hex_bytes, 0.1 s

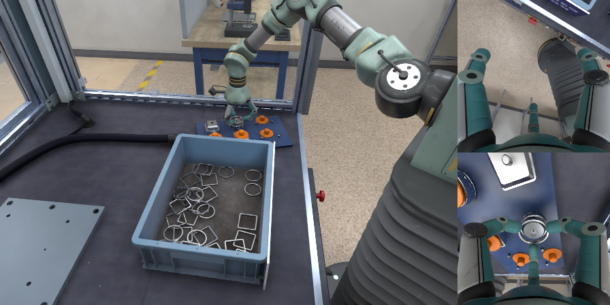R 28 659 949, 0 100 -2, 60 2 80, 44, tips 0 -30 133, 26 14 132, -26 15 132. L 302 325 22, 0 100 0, -74 0 68, 142, tips 0 82 147, 71 -41 147, -71 -41 147. Base. Camera 703, 0 65 76, 100 0 0

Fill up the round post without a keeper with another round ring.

8027FC807800800800CC4800800800800800800800800800800800800800800800000800800800800800800800800800800800800
